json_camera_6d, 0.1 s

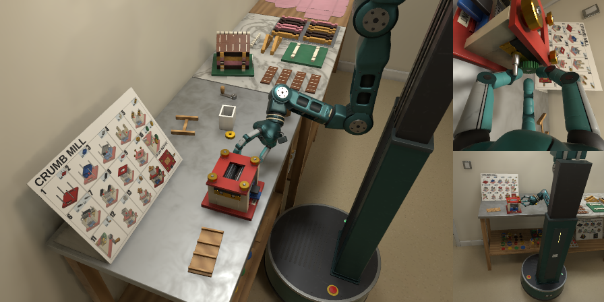R 39 13 1082, -78 61 -16, -62 -79 1, 17, tips 0 -21 151, 21 12 152, -5 3 145. Base. Camera 1700, 0 -72 -69
{"arm": {"position": [0.039, 0.013, 1.082], "rotation": [0.116, -0.109, -0.987, -0.618, -0.786, 0.014], "gripper": 0.017, "thumb": [0.000, -0.021, 0.151], "index": [0.021, 0.012, 0.152], "middle": [-0.005, 0.003, 0.145]}, "base": [0.000, 0.000, 0.000]}

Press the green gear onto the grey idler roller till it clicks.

{"arm": {"position": [0.037, 0.015, 1.081], "rotation": [0.113, -0.107, -0.988, -0.618, -0.786, 0.015], "gripper": 0.013, "thumb": [0.000, -0.020, 0.150], "index": [0.014, 0.008, 0.148], "middle": [-0.015, 0.008, 0.149]}, "base": [0.000, 0.000, 0.000]}
